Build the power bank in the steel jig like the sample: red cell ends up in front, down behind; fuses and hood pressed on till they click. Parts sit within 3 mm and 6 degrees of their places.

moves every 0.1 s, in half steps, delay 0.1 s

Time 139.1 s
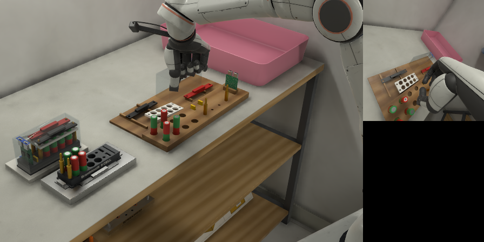C533 R507677570497600495528506596003t524549654i525585657m509562605r486557594l470556584e576582472

R552528559498538499500
R551534556498536499500
R551540556501534498500
R546546549501530498500
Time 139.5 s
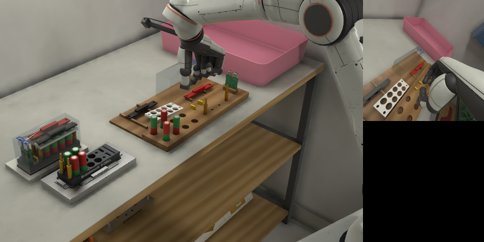C533 R518684583496600494553507585003t524549654i525585657m509562605r486557594l470556584e573589482

R537554539500526500500
R522548523502516501500
R511534509503506499500
R504518500
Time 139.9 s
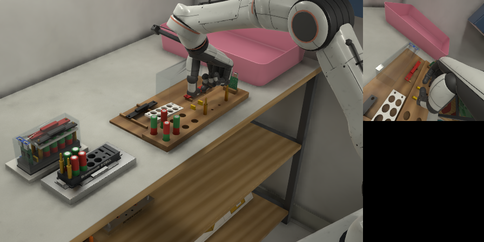C533 R523694589495600495564507577003t524549654i525585657m509562605r486557594l470556584e571594488

hold
hold
hold
R501508498500502500500
R501518498
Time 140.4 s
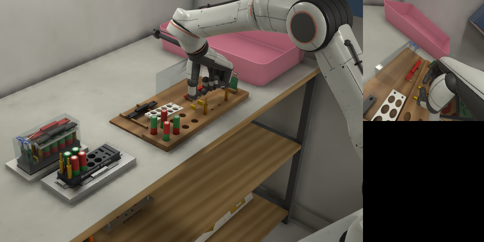C533 R523695589495600495564507577003t524549654i525585656m509562605r486557594l470556584e570595488

R501522498500502500500
R501516498
R503510499
R503504499
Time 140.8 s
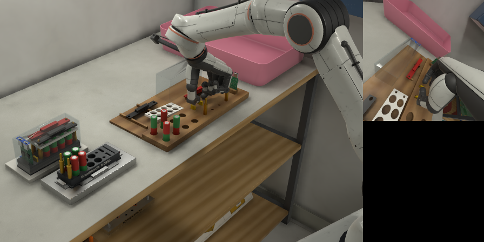C533 R523700589496600495565507576003t524549654i525585656m509562605r486557594l470556584e569596489

hold
hold
Rt500502500i500497500
Rt500505500i500495500
hold
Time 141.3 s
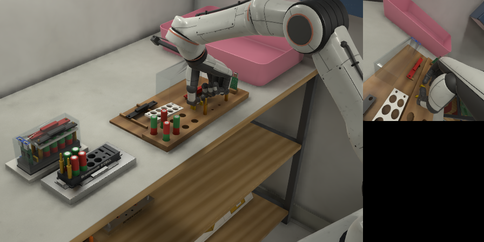C533 R523700589495600495565507576000t524551654i525583657m509562605r486557594l470556584e569596489

Ri501495500
Rt500503500i501495500
Ri501495500
Rt500503500i500495500
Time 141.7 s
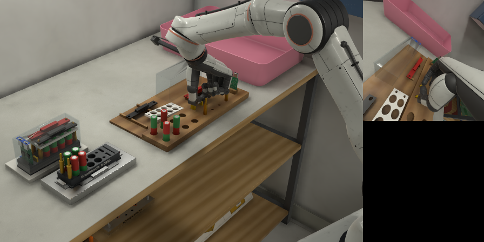C533 R523700589495600495565507576000t524555654i527577657m509562605r486557594l470556584e569596489

Rt500504500
Rt500501499i500498498
Rt501503498i501496497m500500497r500500497l500500497
Rm500500495r500500496l501500496
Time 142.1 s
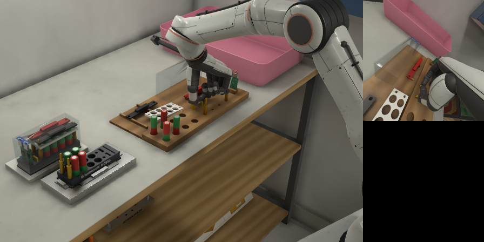C533 R523700589495600495565507576000t524555655i526576657m509562604r486557593l470556583e569596489

Ri501496498r500500496l501501496
Rm500500495r500500496l501501496
Rt500504498m500500496r500500496
Rm500500496r500501496l500501497
